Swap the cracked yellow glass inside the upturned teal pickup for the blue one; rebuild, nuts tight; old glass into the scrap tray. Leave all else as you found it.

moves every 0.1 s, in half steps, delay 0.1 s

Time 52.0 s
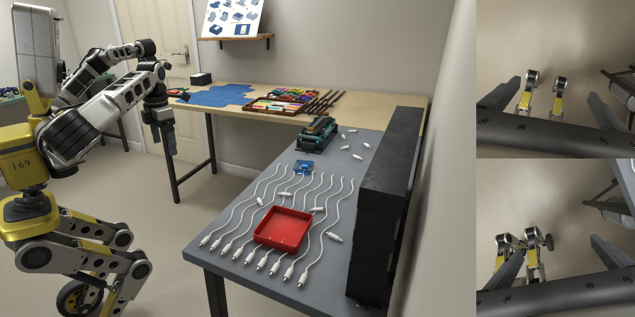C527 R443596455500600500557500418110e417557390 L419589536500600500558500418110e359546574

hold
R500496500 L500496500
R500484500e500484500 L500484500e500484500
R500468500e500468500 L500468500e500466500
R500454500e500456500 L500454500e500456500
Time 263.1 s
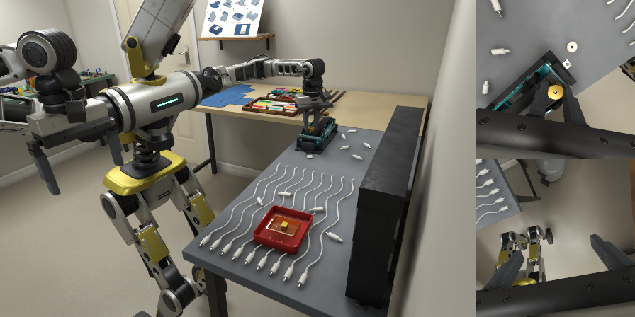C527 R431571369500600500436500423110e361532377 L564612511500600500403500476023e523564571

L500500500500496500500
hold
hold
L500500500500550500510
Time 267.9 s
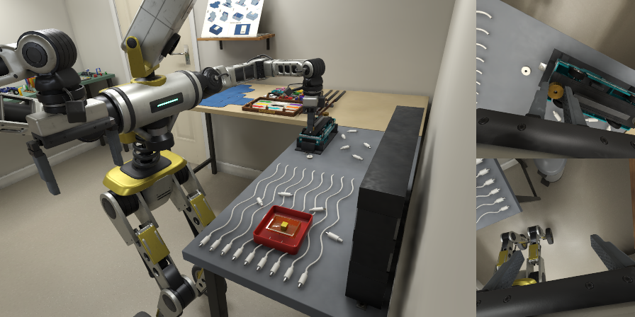C527 R431571369500600500436500423110e361532377 L564611511500600500513500599023e523565570

L502500500500380500500
L502500500500380500500
L500500500500380500500
L500500500500380500500
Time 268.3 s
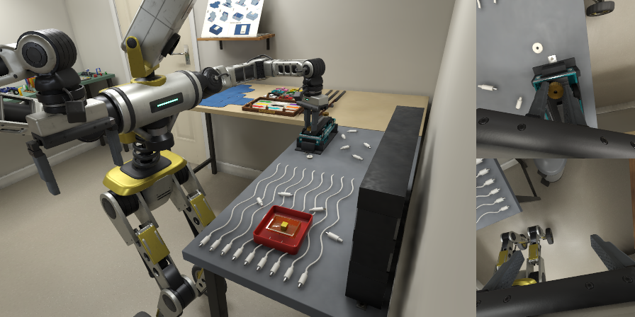C527 R431571369500600500436500423110e361532377 L564611511500600500431500572023e523565571

L500500500500380500500
L500500500500380500500
L500500500500398500510
L500500500500480500500
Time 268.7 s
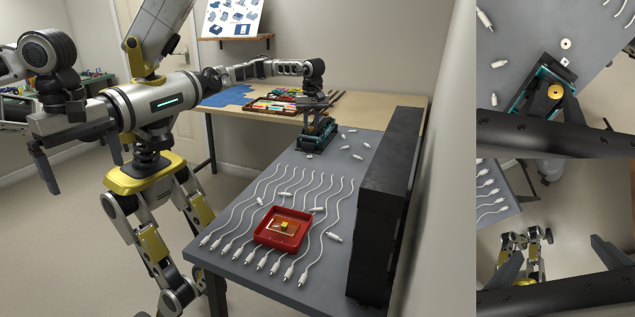C527 R431571369500600500436500423110e361532377 L564611511500600500400500493023e523564571

L500500500500568500500
L500500500500610500500
L500500500500620500500
L500500500500620500500
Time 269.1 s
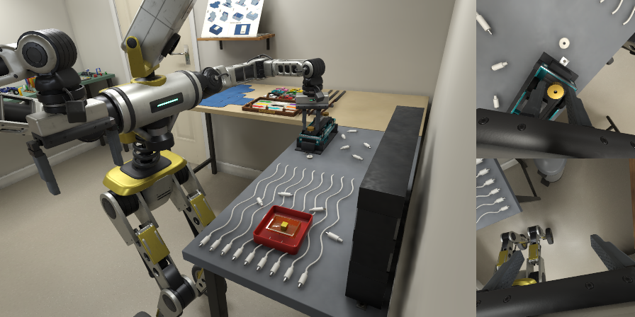C527 R431571369500600500437500423110e361532377 L564611511500600500408500539033e523565571

L500500500500620500500
L500500500500620500500
L500500500500620498500
L500500500500620498500
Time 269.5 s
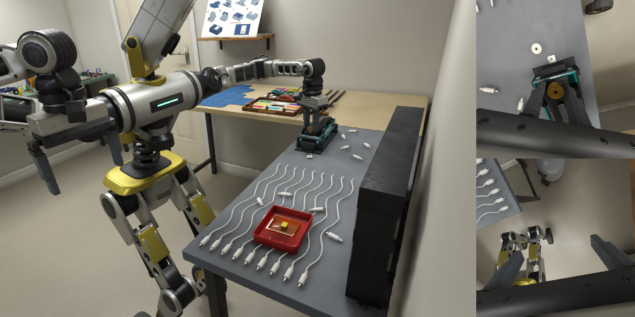C527 R431571369500600500436500423110e361532377 L564611511500600500473500596033e523565571

L500500500500620500500
L500500500500620500500
L502500500500618500500
L500500500500618500500
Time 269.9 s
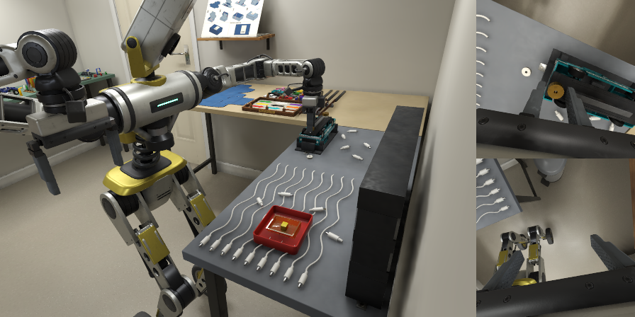C527 R431571369500600500437500423110e361532377 L564611511500600500558500582033e523565571

L500500500500620500500
L500500500500620500500
L500500500500620500500
L500500500500620500500
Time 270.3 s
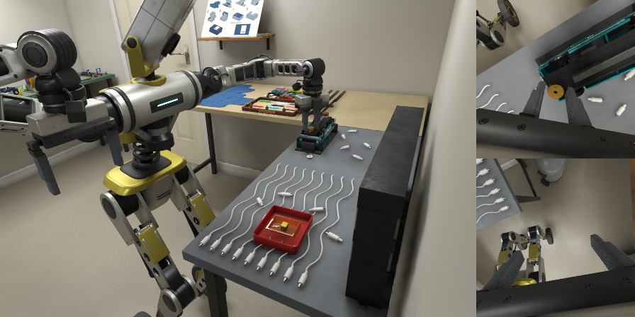C527 R431571369500600500436500423110e361532377 L564611511500600500600500507033e523565570

L500500500500620500500
L500500500500620500500
L500500500500620500500
L500500500500620500500
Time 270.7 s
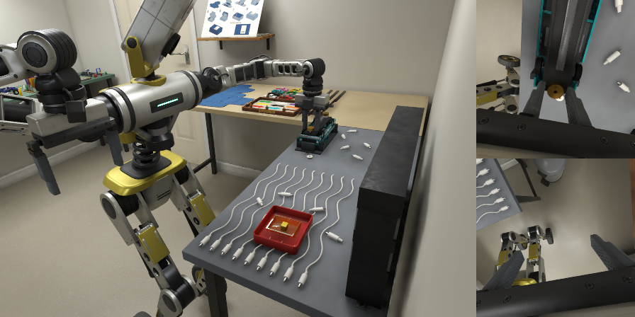C527 R431571369500600500436500423110e361532377 L564611511500600500568500426033e524565570

L500500500500620500500
L500500500500618500500
L500500500500618500500
L500500500500620500500
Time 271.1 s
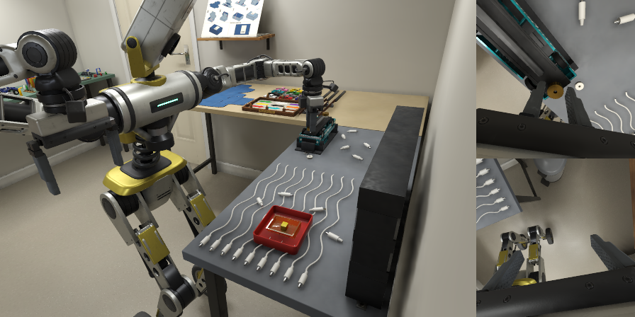C527 R431571369500600500436500423110e361532377 L564611511500600500486500401033e524565570

L500500500500612500500
L500500500500570500500
L500500500500526500500
hold
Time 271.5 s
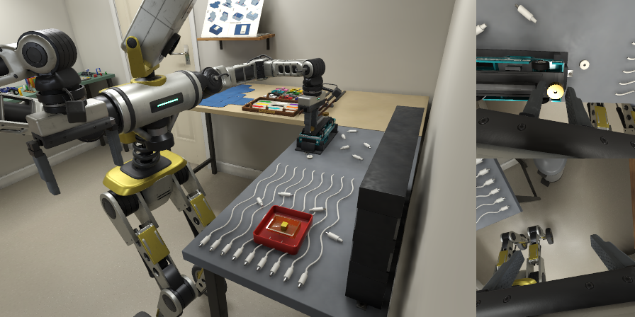C527 R431571369500600500436500423110e361532377 L564611511500600500429500430033e524565570

hold
L500500500500450500486
L500500500500400500500
L500500500500382500500
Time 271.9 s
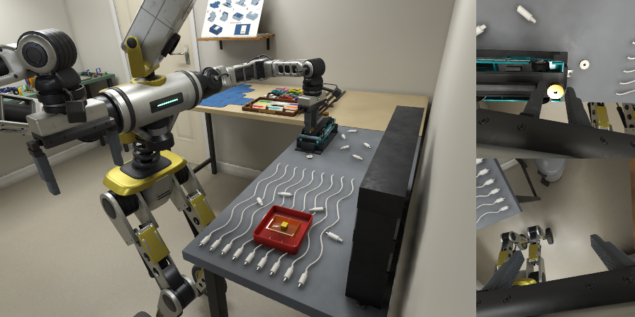C527 R431571369500600500436500423110e361532377 L564611511500600500448500415023e524565570

L500500500500380500500
L500500500500380500500
L500500500500380500500
L500500500500380500500
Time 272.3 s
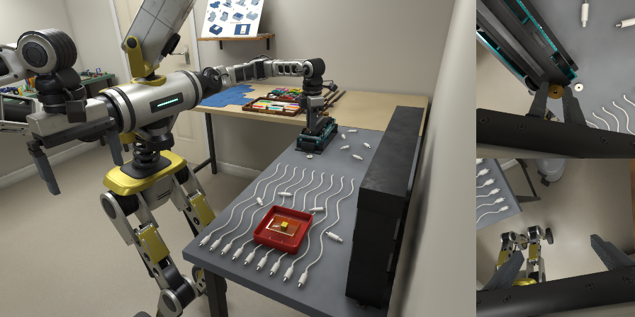C527 R431571369500600500437500423110e361532377 L564611511500600500533500406023e523565570

L500500500500380500500
L500500500500380500500
L500500500500380500500
L500500500500380500500
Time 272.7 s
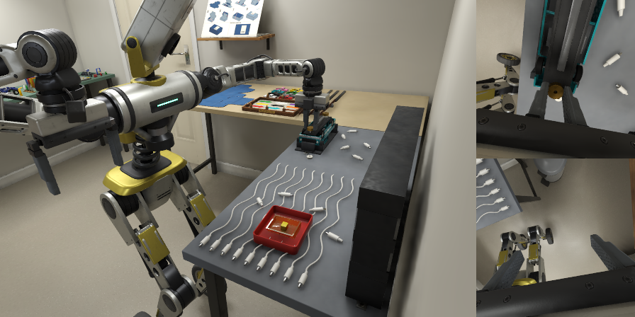C527 R431571369500600500436500423110e361532377 L564611511500600500594500467023e523565570

L500500500500380500500
L500500500500380500500
L500500500500380500500
L500500500500380500500
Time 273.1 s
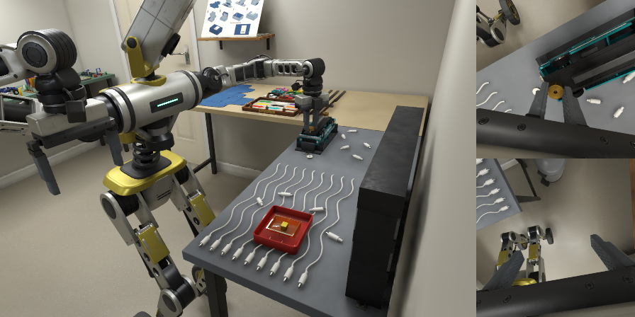C527 R431571369500600500436500423110e361532377 L564611511500600500585500553023e523565571

L502500500500380500500
L502500500500380500500
L502500500500380500500
L502500500500380500500
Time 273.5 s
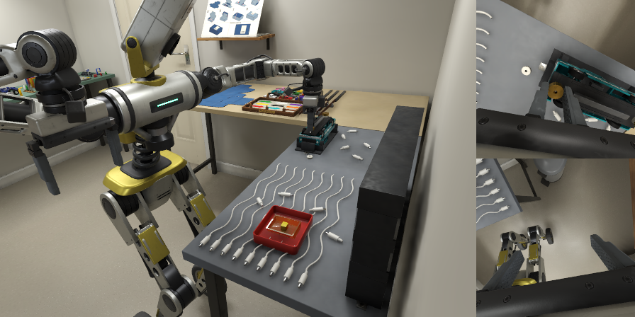C527 R431571369500600500436500423110e361532377 L564611511500600500512500599023e523565570

L502500500500380500500
L502500500500380500500
L502500500500380500500
L502500500500380500500
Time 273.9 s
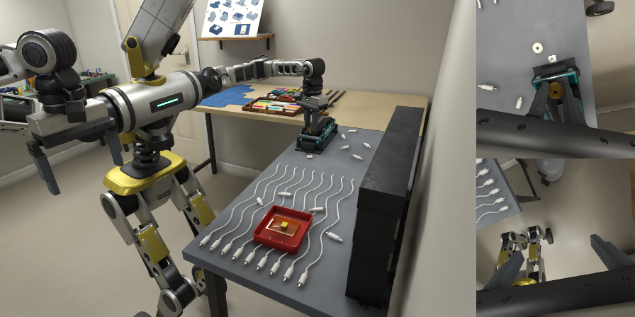C527 R431571369500600500436500423110e361532377 L564611511500600500431500572023e524565570

L500500502500380500500
L500500502500380500500
L500500500502398500510
L500500500502480500500
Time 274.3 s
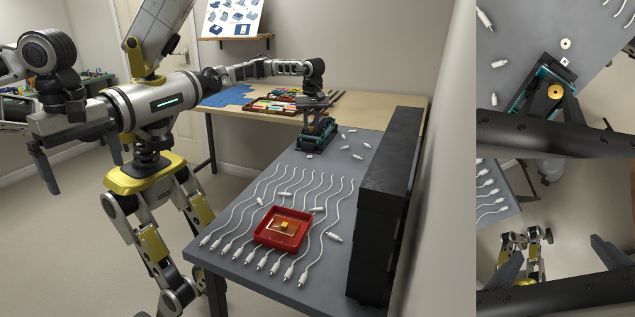C527 R431571369500600500436500423110e361532377 L564611511500600500400500493023e524565570

L500500500500568500500
L500500500500610500500
L500500500500620500500
L500500500500620500500
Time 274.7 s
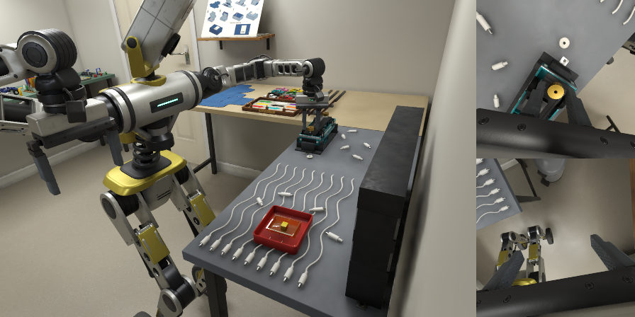C527 R431571369500600500436500423110e361532377 L564611511500600500408500539033e524565570

L500500500500620500500
L500500500500620500500
L500500500500620500500
L500500500500620500500
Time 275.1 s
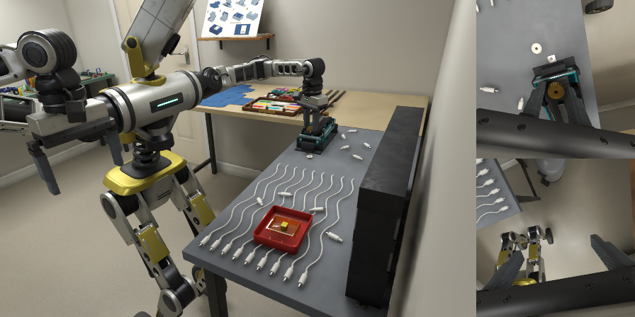C527 R431571369500600500436500423110e361532377 L564611511500600500473500596033e524565570

L500500500500620500500
L500500500500618500500
L500500500500618500500
L500500500500620500500
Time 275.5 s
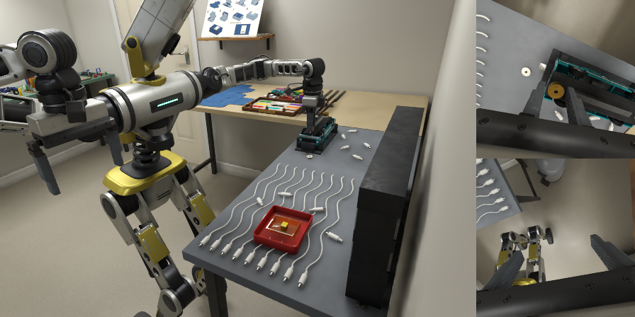C527 R431571369500600500437500423110e361532377 L564611511500600500557500582033e523565570

L500500500500620500500
L500500500500620500500
L500500500500620500500
L500500500500620500500
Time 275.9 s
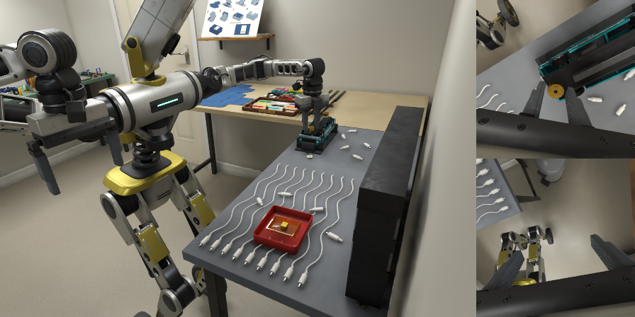C527 R431571369500600500436500423110e361532377 L564611511500600500600500507033e523565570

L500500500500620500500
L500500500500620500500
L500500500500620500500
L500500500500620500500
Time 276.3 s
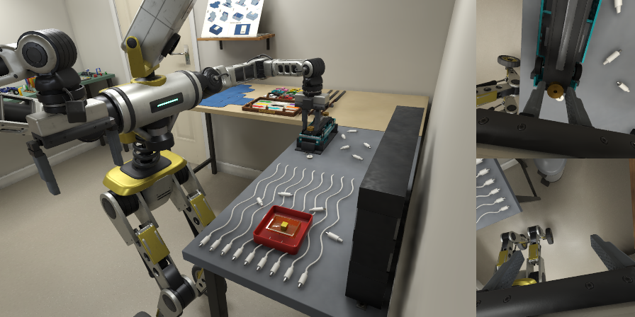C527 R431571369500600500436500423110e361532377 L564611511500600500568500426033e523564571

L500500500500620500500
L500500500500618500500
L500500500500618500500
L500500500500620500500
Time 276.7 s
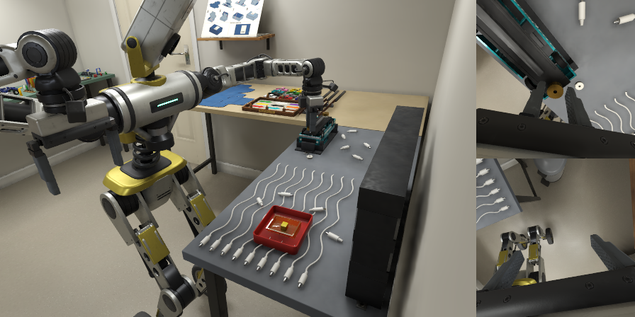C527 R431571369500600500436500423110e361532377 L564611511500600500486500401033e523564571

L500500500500604500486
L500500500500520500500
L500500500500432500500
L500500500500390500500
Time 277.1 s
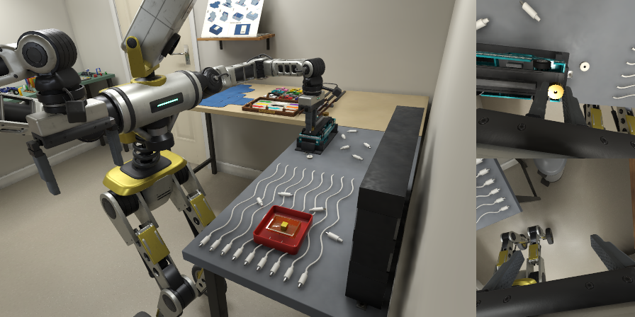C527 R431571369500600500437500423110e361532377 L564611511500600500449500414023e523564571

L500500500500380500500
L500500500500380500500
L500500500500380500500
L500500500500380500500
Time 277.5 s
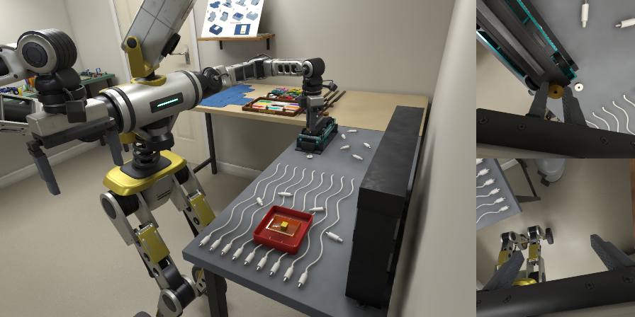C527 R431571369500600500436500423110e361532377 L564611511500600500533500406023e523564571

L500500500500380500500
L500500498500380500500
L500500498500380500500
L500500500500380500500
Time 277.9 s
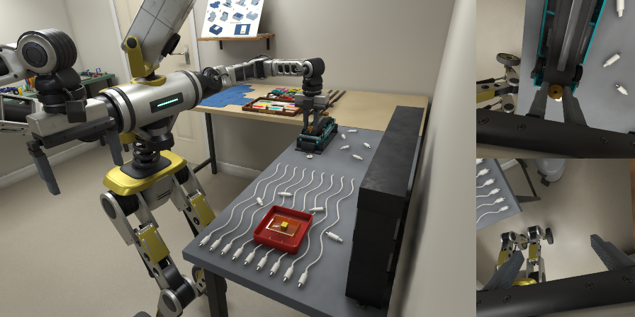C527 R431571369500600500437500423110e361532377 L564611511500600500594500467023e524565570

L500500500498380500500
L500500500500380500500
L500500500500380500500
L502500500500380500500
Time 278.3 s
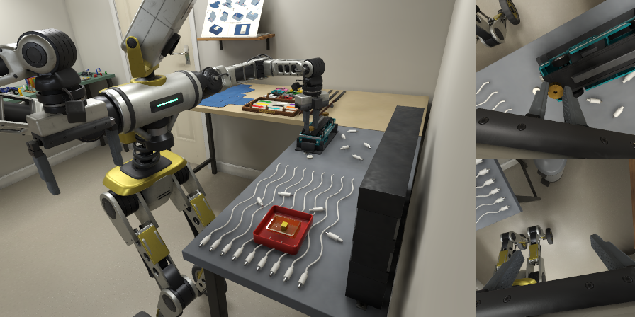C527 R431571369500600500436500423110e361532377 L564611511500600500585500553023e523565570

L502500500500380500500
L502500500500380500500
L500500500500380500500
L500500500500380500500
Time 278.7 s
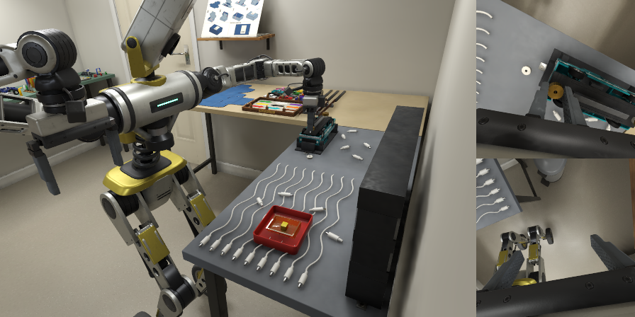C527 R431571369500600500436500423110e361532377 L564611511500600500512500599023e524565570

L500500500500382500500
L500500500500382500500
L500500502500380500500
L500500502500380500500
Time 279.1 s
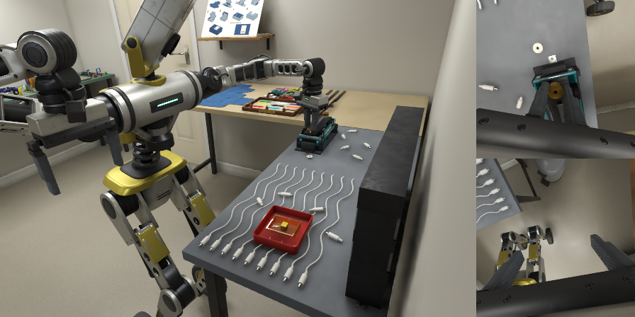C527 R431571369500600500436500423110e361532377 L564611511500600500431500572023e523564571

L500500500502380500500
L500500500500380500500
L502500500500388500500
L500500500500430500500
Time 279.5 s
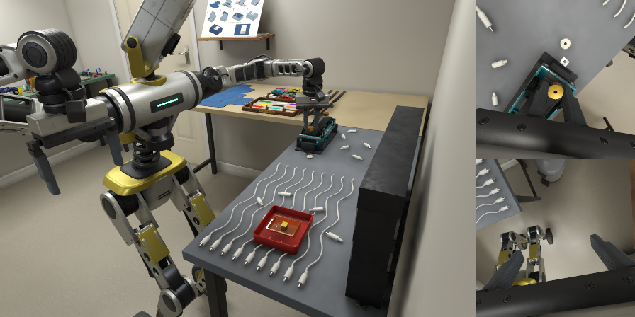C527 R431571369500600500437500423110e361532377 L564611511500600500400500492023e523565570

L500500500500474500500
hold
hold
L500500500500550500510
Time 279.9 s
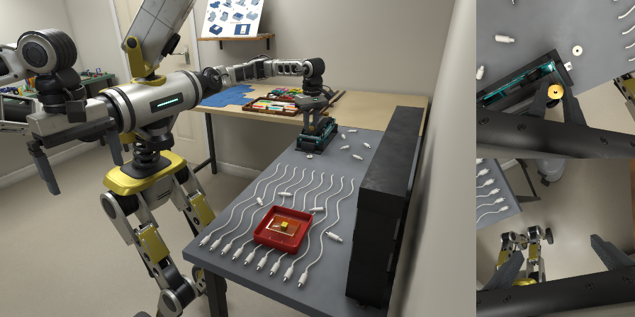C527 R431571369500600500437500423110e361532377 L564611511500600500404500471023e523565570

L500500500500600500500
L500500500500618500500
L500500500500618500500
L500500500500618500500
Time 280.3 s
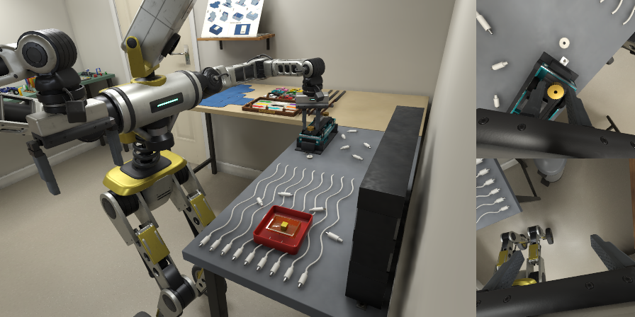C527 R431571369500600500436500423110e361532377 L564611511500600500408500539033e523565571

L500500500500620500500
L500500500500620500500
L500500500500620500500
L500500500500618500500
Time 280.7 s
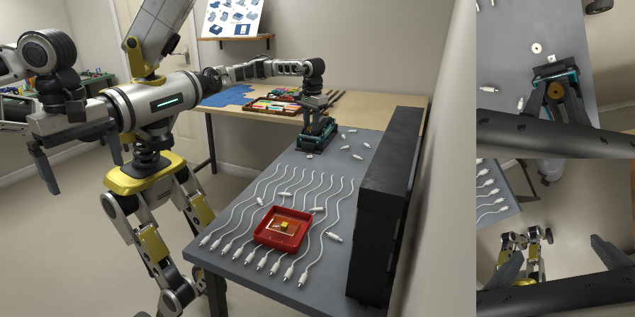C527 R431571369500600500436500423110e361532377 L564611511500600500472500596033e523565571

L500500500500618500500
L500500500500620500500
L500500500500620500500
L500500500500618500500
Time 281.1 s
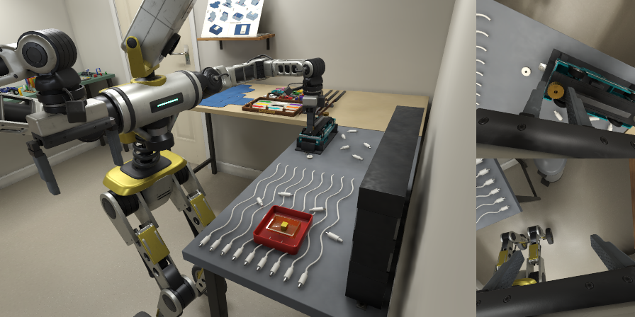C527 R431571369500600500436500423110e361532377 L564611511500600500557500582033e523565570

L502500500500602500486
L500500500500522500500
L500500500500432500500
L500500500500390500500
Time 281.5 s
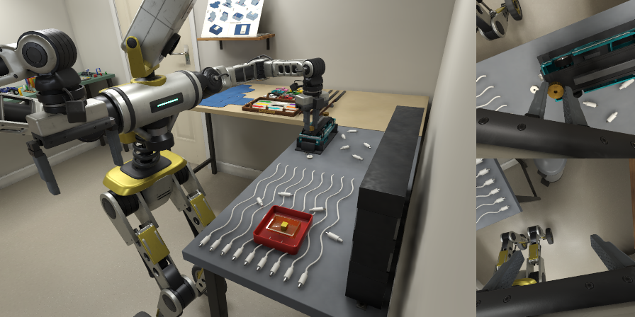C527 R431571369500600500436500423110e361532377 L564611511500600500584500554024e524565570

L500500500500382500500
L500500500500380500500
L500500500500380500500
L500500500500380500500
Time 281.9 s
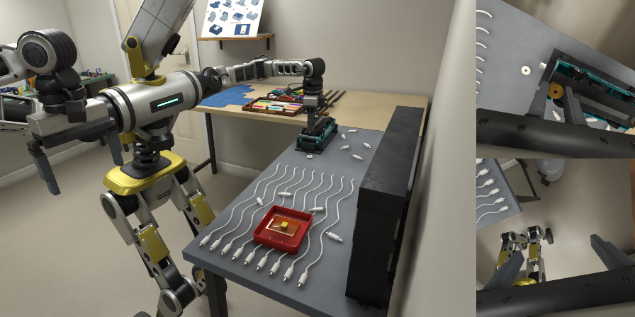C527 R431571369500600500436500423110e361532377 L564611511500600500512500599024e524565570

L500500500500382500500
L500500500500382500500
L500500500500380500500
L500500500500380500500
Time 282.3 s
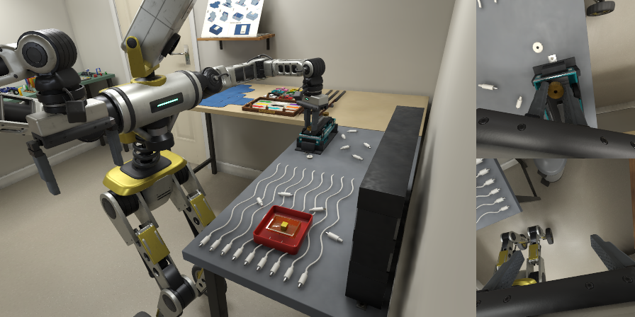C527 R431571369500600500437500423110e361532377 L564611511500600500430500572024e523564571

L500500500500382500500
L500500500500382500500
L500498500500388500500
L500494500500430500500
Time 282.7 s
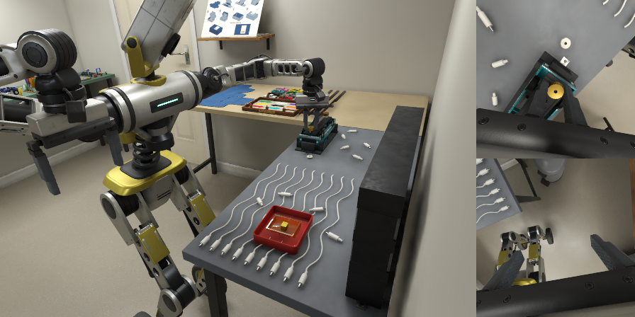C527 R431571369500600500436500423110e361532377 L564611511500600500400500492024e523564571

L500490500500474500500
L500492500
hold
hold
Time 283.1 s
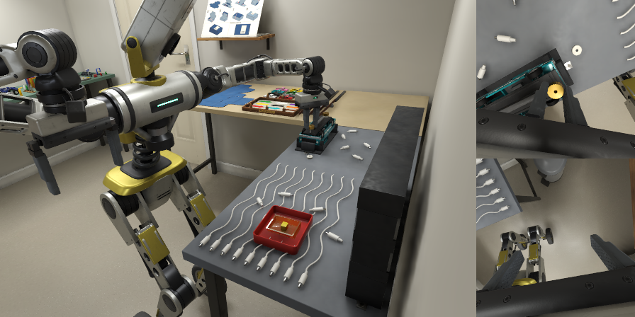C527 R431571369500600500436500423110e361532377 L564610511500600500404500471024e524565570

L502486492500506500500
L506476484500510500500
L511488470500512500500e531558459
L515508454500512500500e535554449
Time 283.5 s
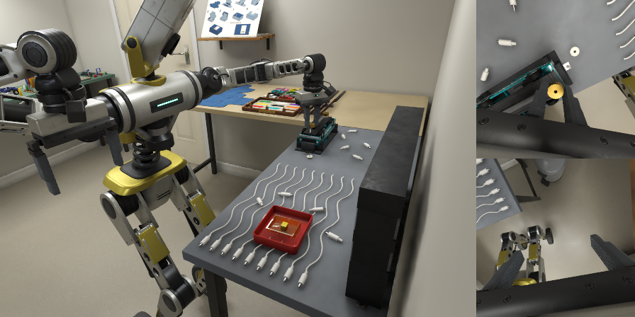C527 R431571369500600500437500423110e361532377 L565606509500600500403500476024e527573566

L516530438500516500500e537540443
L520548429500518500500e535530441
L522562429500520500500e527530447
L520568433500520498500
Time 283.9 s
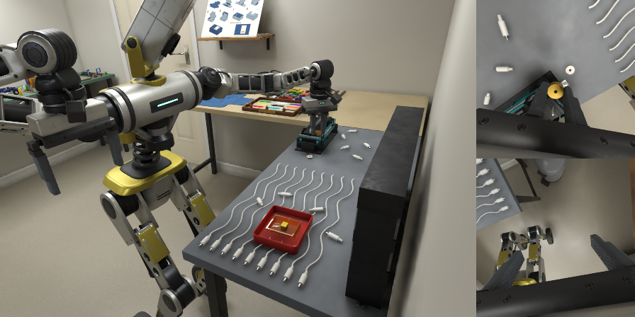C527 R431571369500600500436500423110e361532377 L569614495499600500401499488024e535581553

L515566446500518498500
L511560460500516500500
L507546478498512500500
L504532492498508500500
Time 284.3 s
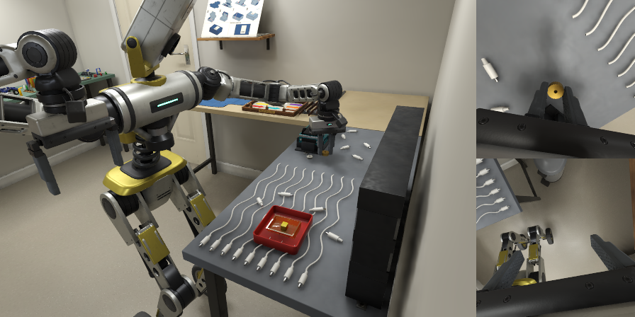C527 R431571369500600500436500423110e361532377 L572628485500600501400500501024e537588546

L500518498
L500512500500502500511
hold
hold
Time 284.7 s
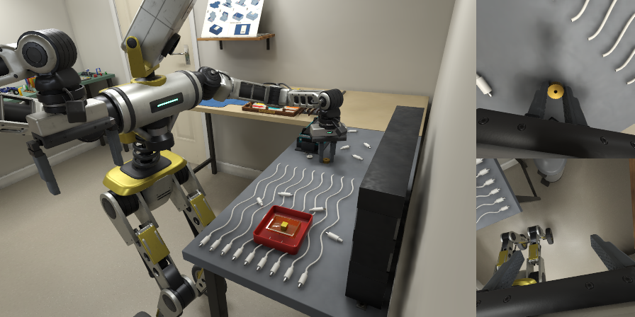C527 R431571369500600500436500423110e361532377 L572632484500600500400500504036e536588546

hold
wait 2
L498486502500510500500
L494470504500522500500
L484458512500534498500
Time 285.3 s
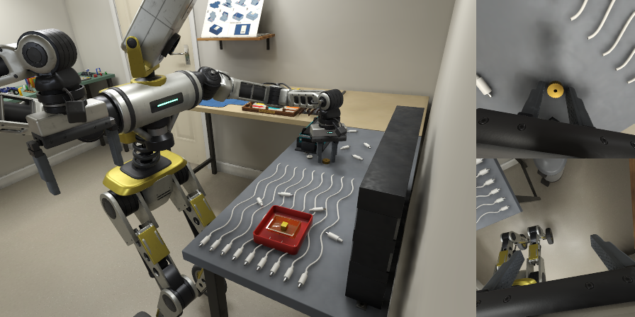C527 R431571369500600500436500423110e361532377 L572630485500600500400500509035e536587546

L473456523500544500500
L461466535500546500500
L455480539500542500500
L461490533500532500500
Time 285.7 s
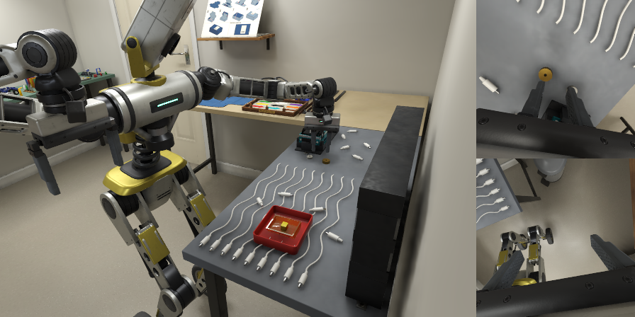C527 R431571369500600500437500423110e361532377 L565622490501600500408501539035e533581555

L473494523500522502500
L486498512500512502500
hold
L500500500
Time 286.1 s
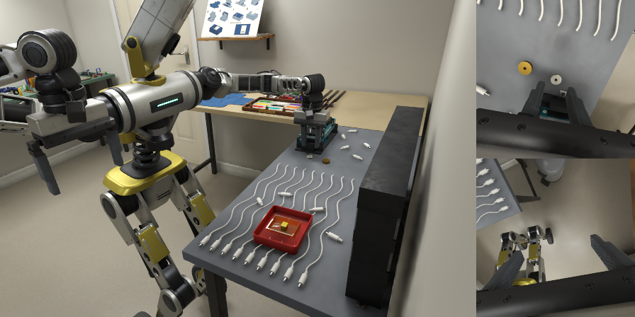C527 R431571369500600500436500423110e361532377 L560621495500600500415500552035e531578560

hold
L500502500
L500516500
L502530500
L502538500
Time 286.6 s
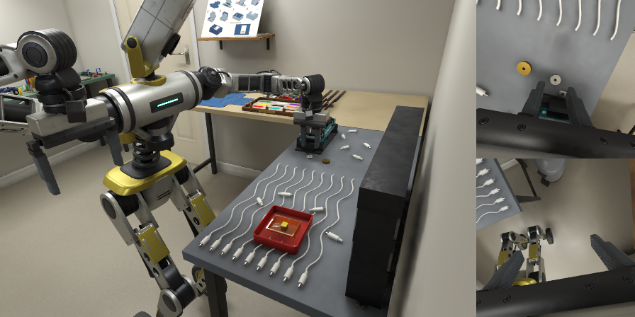C527 R431571369500600500436500423110e361532377 L560623494500600500415500552035e531579560

L500538500
L500530500
L500522500
L500514500
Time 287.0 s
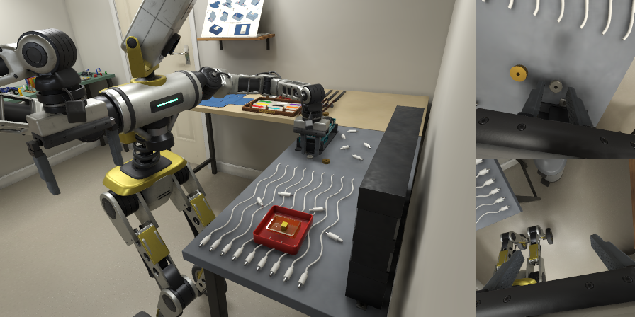C527 R431571369500600500436500423110e361532377 L560630494500600500415500552035e530580560

L500510500
hold
hold
L500500500500498500480
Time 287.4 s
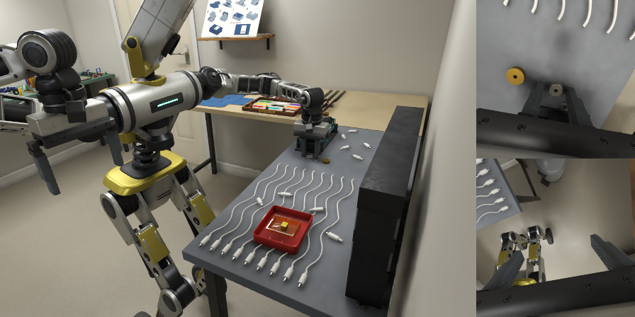C527 R431571369500600500436500423110e361532377 L560632494500600500415500552035e530580560

hold
hold
hold
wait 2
L500484500
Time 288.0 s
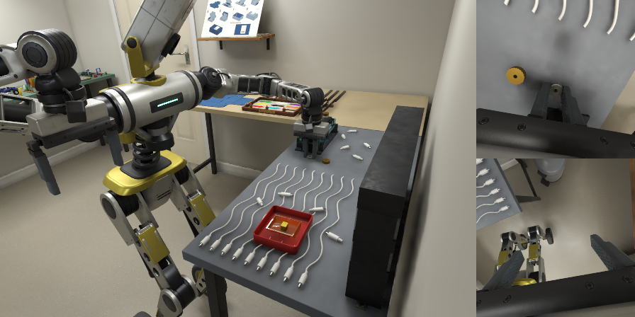C527 R431571369500600500436500423110e361532377 L560632494500600500414500551020e530580560

L500464500
L500448500
L500440502
L502434516
